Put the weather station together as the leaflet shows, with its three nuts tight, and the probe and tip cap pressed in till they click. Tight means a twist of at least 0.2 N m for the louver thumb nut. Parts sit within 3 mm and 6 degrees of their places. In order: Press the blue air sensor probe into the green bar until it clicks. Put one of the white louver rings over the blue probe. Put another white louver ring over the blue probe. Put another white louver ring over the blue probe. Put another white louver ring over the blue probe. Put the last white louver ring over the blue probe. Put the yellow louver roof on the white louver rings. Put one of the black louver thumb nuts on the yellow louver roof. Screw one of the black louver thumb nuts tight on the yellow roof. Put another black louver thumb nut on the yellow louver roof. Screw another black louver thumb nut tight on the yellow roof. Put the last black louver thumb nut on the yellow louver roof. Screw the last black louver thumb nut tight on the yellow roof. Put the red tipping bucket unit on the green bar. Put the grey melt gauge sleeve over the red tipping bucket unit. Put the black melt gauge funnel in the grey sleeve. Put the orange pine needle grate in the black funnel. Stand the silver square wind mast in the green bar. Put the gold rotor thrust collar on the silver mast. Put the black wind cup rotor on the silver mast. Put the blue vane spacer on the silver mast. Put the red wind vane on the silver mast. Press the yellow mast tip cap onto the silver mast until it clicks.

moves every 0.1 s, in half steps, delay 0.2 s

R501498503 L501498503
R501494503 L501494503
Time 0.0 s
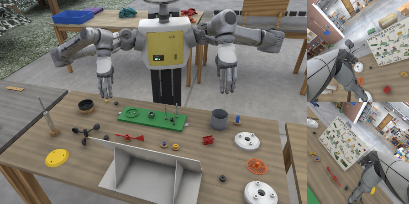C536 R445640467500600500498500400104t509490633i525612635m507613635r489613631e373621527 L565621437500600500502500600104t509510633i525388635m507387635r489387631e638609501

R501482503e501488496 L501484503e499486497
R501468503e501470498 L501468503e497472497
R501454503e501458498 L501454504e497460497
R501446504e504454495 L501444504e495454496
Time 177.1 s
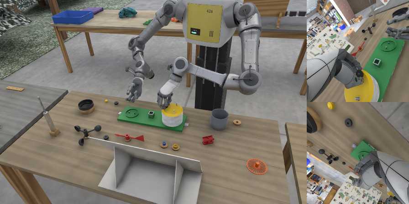C536 R457682510470484406497599484019t516533634i526568636m506569635r489543571e464659645 L509683486499600502569499572021t515469634i526432635m507432636r489457571e611653481

Lt501486496i499506498m499508497r500500497
Lt500491498i499504499m500505498r500500497
L503498499500532500500t500491497m500505498r500500497
L502498501500576500500t500490497r500500497e556456449
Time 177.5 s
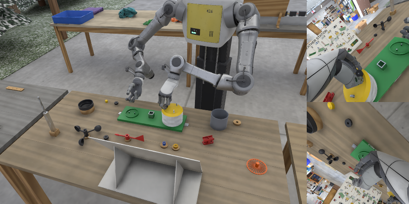C536 R457682510470484406497599484019t516533634i526568636m506569635r489543571e464659645 L510683486500600500556500583018t516467634i526433635m506432635r489457568e607656484

L504498499500604500500t500490497r500500497
L504498499502612501500t500488497i499504499m500505498r500499497
L503498499502614501500t500486496i499505498m500506498r500499497
L503498499503614503500t500486496
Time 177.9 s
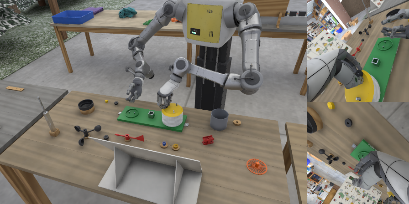C536 R457682510470484406497599484019t516533634i526568636m506569635r489543571e464659645 L509683486501600500587499550018t516468634i525434635m507433635r489457565e616648476

L503498499504612501500t500486496r500499498
L501498498504608501500t500486496
L501498498502608501500t500486496r500498499
L500496500502610501500t500487496
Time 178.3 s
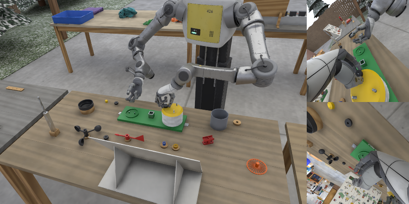C536 R457682510470484406497599484019t516533634i526568636m506569635r489543571e464659645 L510684486501600499595499470018t516467633i525434634m507433635r489455562e619627464

L499496502504614499500t500487496
L499496502504616499500t500488497
L499496502503614499500t500494499i500503500m500503499
L499496504501612498500t500501500i500500499m500501500
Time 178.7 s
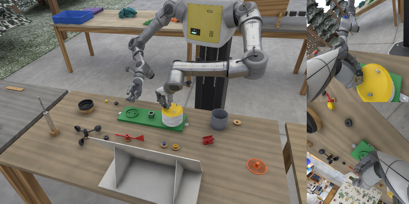C536 R457682510470484406497599484019t516533634i526568636m506569635r489543571e464659645 L510684486500600499546499411018t516467633i525433634m507433635r489454561e604618463

L501496504501556498500i500499500m500499500
L501498504499470497500e517500493
L504500501499410497500t500500499i500499500m500498500
L507498498500390500500t500501500i500498500m500498500
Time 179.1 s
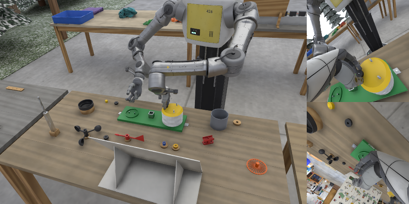C536 R457682510470484406497599484019t516533634i526568636m506569635r489543571e464659645 L509683486500600501480500402021t515469634i526432634m507433635r489453561e585617470

L506498500501388503500e607506469
L504498501499390502500t500500501
L503498503499392502500t500499500m500499500r500501501e583518489
L503500505501396504500t500500499m500498500r500502503e579562509
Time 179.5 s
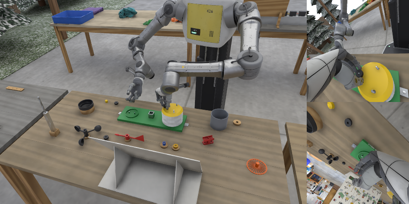C536 R457682510470484406497599484019t516533634i526568636m506569635r489543571e464659645 L510684486501600500549499413024t515470634i526430635m507430635r489453561e604618463

L503498505501396504500t500501500i500499500m500498500r500502505
L503498505499392504500r500501506e535604541
L501498504499388504500t500499501i500500501m500503500r500501508
L499500504497386503500t501496501i500502501m500504501
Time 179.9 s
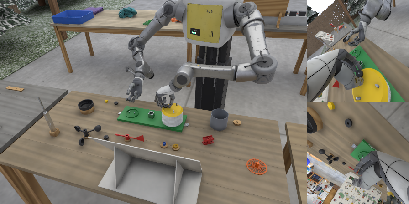C536 R457682510470484406497599484019t516533634i526568636m506569635r489543571e464659645 L510684486502600501596498472025t515470633i526429635m507428635r489455564e619626464

L499498502497386501500i500503500m500505500
L499498502496386501500t500499500i500501500m500501500
L501498503496420499500t501494498i500503499m500502498r500500499
L501498504496504499500t501487496i499505499m500505498r500500497e497494497
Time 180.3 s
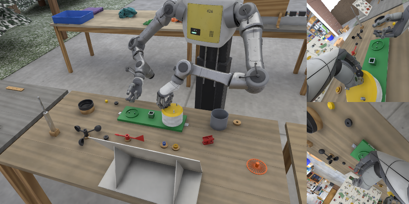C536 R457682510470484406497599484019t516533634i526568636m506569635r489543571e464659645 L510683486500600502587499550021t515469635i526430635m507432636r489457571e617647475

L502500501498576499500t501484495i499507498m500508497e547450452
L505498497500608500500t501486496r500500497
L505498497500614500500t501486496m499508497r500500497
L503498499501614503500t501486496r500500497
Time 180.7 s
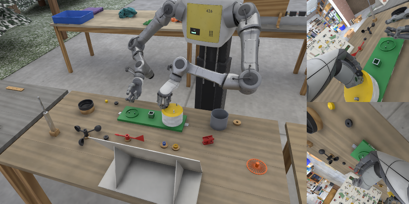C536 R457682510470484406497599484019t516533634i526568636m506569635r489543571e464659645 L509684487500600500582500557017t516467634i525434635m507432635r489456569e615649477

L503498499504612501500t501486496r500500497
L501498496504608501500t501486496r500499497
L499498496502604501500t501486496r500499497
L499498496502606501500t500486496r500499497
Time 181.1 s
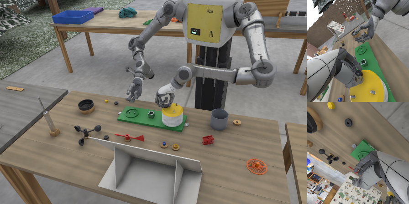C536 R457682510470484406497599484019t516533634i526568636m506569635r489543571e464659645 L510684487501600499598499478017t516466634i525434634m506432635r489456565e620629465

L499498497502610501500t500486496
L498496499504614501500t500487496i499505499r500499498
L497498501503614499500t500491497i499504499m500506498r500499499
L497498503501614498500t500497499i500501499m500502499r500500501
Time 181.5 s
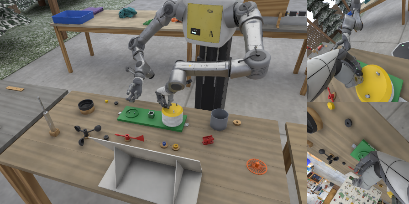C536 R457682510470484406497599484019t516533634i526568636m506569635r489543571e464659645 L510684486500600499555499416017t516466634i525434634m506432635r489455562e606617463

L497496503501594498500t500501500i500500499m500499500
L499496504501516498500i500499500e474494510
L501498504499434497500t500501500i500499500m500499500
L506498502498396499500i500499500m500499500
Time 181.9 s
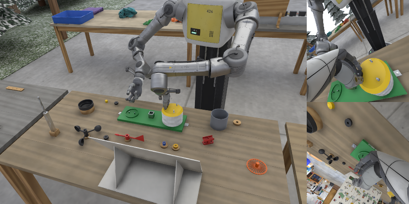C536 R457682510470484406497599484019t516533634i526568636m506569635r489543571e464659645 L510684486500600501481500402019t516467634i526433634m506431635r489455562e586616469

L506498500499388502500t500501500i500498500m500497500e605508467
L504498501499388502500
L504500501501392503500
L503498505501396503500t500501500i500499500r500501503e582544501
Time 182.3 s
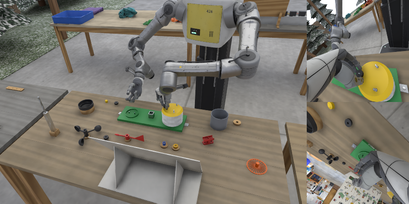C536 R457682510470484406497599484019t516533634i526568636m506569635r489543571e464659645 L509684486501600499541499409023t515469634i526431635m506430635r489455562e601617464

L502498507501398504500t500501500r500501505e569602529
L501498504499394504500t500501500i500499500r500501505e548626547
L502500501497390503500i500499501m501500500r500501506
L500500500497386503500i500502501m501504500
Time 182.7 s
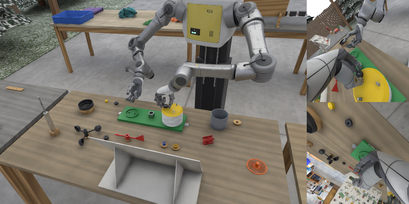C536 R457682510470484406497599484019t516533634i526568636m506569635r489543571e464659645 L510683486502600501593499462026t515470634i526429635m506428635r489456565e618626464

L499500502497386501500i500503500r500500503
L499498502497386501500i500505500m500505500
L501498503496390499500t500497500i500502500m499500500
L503498503496422499500t501491498i499503499m499502499r500500498
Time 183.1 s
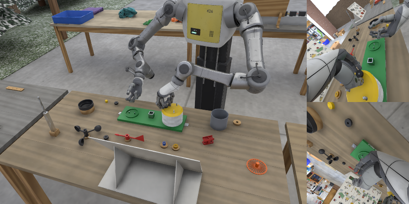C536 R457682510470484406497599484019t516533634i526568636m506569635r489543571e464659645 L510684486500600502591499541024t515471634i526430635m507431635r489457571e618648476

L503500503496466499500t501486496i499505498m500505497r500500497
Lt501486496i499506498m500507497r500500497
Lt501487496i499506498r500500497
Lt500488497r500500497
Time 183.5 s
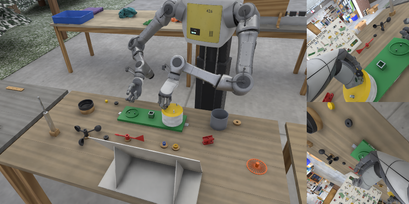C536 R457682510470484406497599484019t516533634i526568636m506569635r489543571e464659645 L509683486499600501556500583018t516467633i525433635m506432635r489456569e608658486

Lt500488497r500500497
Lt500488497r500500497
L505500497t500487497r500499497
Lt500487497r500499497
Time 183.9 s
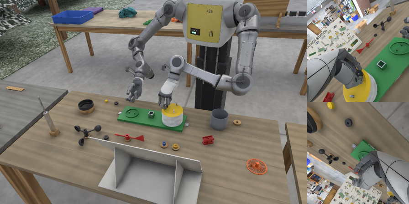C536 R457682510470484406497599484019t516533634i526568636m506569635r489543571e464659645 L509684486499600500556500583017t516466633i525434635m506432635r489456566e607658486

Lt500487496
Lt500487496r500499498
Lt500487496
L504500499500516500500t500487496r500499499e512486483
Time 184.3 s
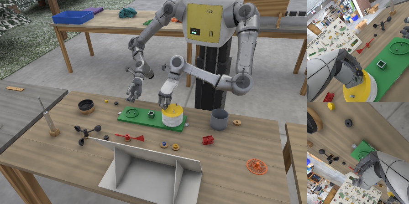C536 R457682510470484406497599484019t516533634i526568636m506569635r489543571e464659645 L509684486499600500557500582017t516466634i525434635m506432635r489455562e607658486

L504502499500558500500t500487496r499499499
L504502499500596500500t500488496
L505500497500612500500t500488496
L505500497502612501500t500488496
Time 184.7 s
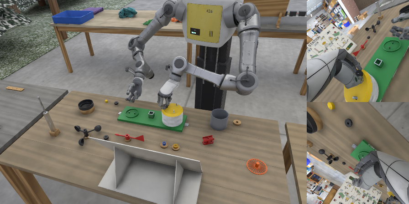C536 R457682510470484406497599484019t516533634i526568636m506569635r489543571e464659645 L510684486500600500577500564017t516466633i525434635m506432634r489454560e611655482

L503500499502612501500t500488496
L503500499504612501500t499488497
L503502497504610501500t499488497
L503500497504608501500t499488497
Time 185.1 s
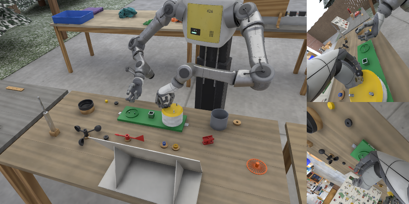C536 R457682510470484406497599484019t516533634i526568636m506569635r489543571e464659645 L510684486501600499599499488017t516466633i525434634m506432634r488454560e621638469

L501500498502610501500t499488497
L500500500502612501500t499489497
L500498500503614499500t499489496
L499500502503614499500t499493498i499504499m500504499
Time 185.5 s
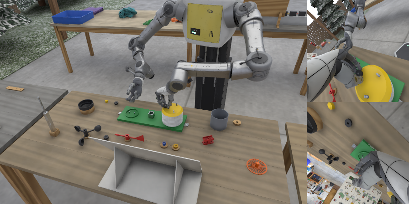C536 R457682510470484406497599484019t516533634i526568636m506569635r489543571e464659645 L510684486500600499561499421017t516466633i525433635m506432634r488454560e611620463

L501500503503614499500t500499500i500501500m500501500
L501498503501588498500t500501500i500499500m500499500
L501498503499506497500
L503500503499428497500t500501500i500499500m500499500e561504475
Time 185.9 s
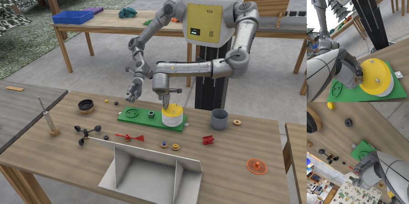C536 R457682510470484406497599484019t516533634i526568636m506569635r489543571e464659645 L510684486499600500485500401019t516467633i526432635m506431635r488454560e590618468

L506500500500394500500i500499500m500499500
L506498500502388501500t500501500m500498500
L504498501499386502500
L501498503499386502500
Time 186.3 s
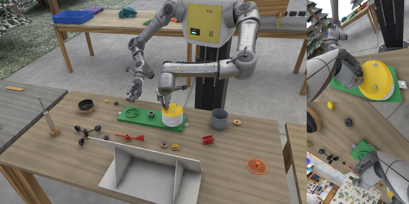C536 R457682510470484406497599484019t516533634i526568636m506569635r489543571e464659645 L510684486501600499533499405022t515468633i526430635m506430635r488454560e597618466

L501498504501390504500e584554506
L503498505501392504500e567590526
L503498503499390504500i500499500r500501502
L501498504499388504500t500500501i500501501m501501501r501503511
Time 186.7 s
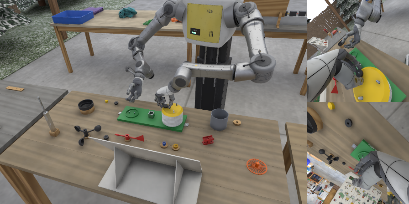C536 R457682510470484406497599484019t516533634i526568636m506569635r489543571e464659645 L510684486502600500591498458024t515469633i526430635m506429635r488454560e616623463

L499498504497386503500t500497501i500499500m501504501
L499498502497386503500
L499498502496386501500t500499500i500503500m500501500
L501498504496408499500t501493498i499506499m499502498r500500499
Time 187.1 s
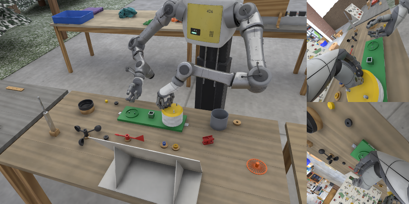C536 R457682510470484406497599484019t516533634i526568636m506569635r489543571e464659645 L510684486500600501593499537022t515468634i526429635m507431636r489457570e620644472

L501498504496486499500t501487496i499509498m499504497r500500497
L501500503498566499500t501485495i499508497m499506497r500500497
L503498499500606500500t501486495i499507498r500500497e563428436
L504498499499614502500t501486496i499508498m500505499r500500497
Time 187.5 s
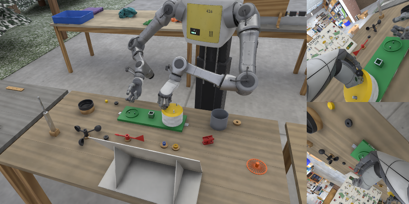C536 R457682510470484406497599484019t516533634i526568636m506569635r489543571e464659644 L510684486500600500574500567018t516467634i526432635m506433634r489457569e612655482

L502498501501614503500t501486496r500500497
L502498501502612501500t500487497r500499497
L502498501504610501500t500487496r500499497
L503498499504608501500t500486496i498508498r500499497
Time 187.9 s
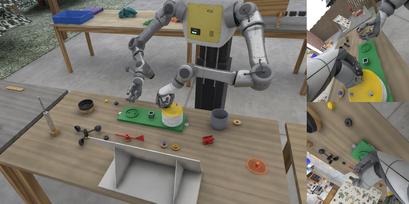C536 R457682510470484406497599484019t516533634i526568636m506569635r489543571e464659645 L510684486501600499600499492017t516466634i526432635m506433634r489457565e621638469

L502498501503610499500t500487496e425450492
L501498503503612499500t500487496r500499498
L501496503504614499500t500488496i498510497
L503498503503614499500t500490498i499508498m500504499
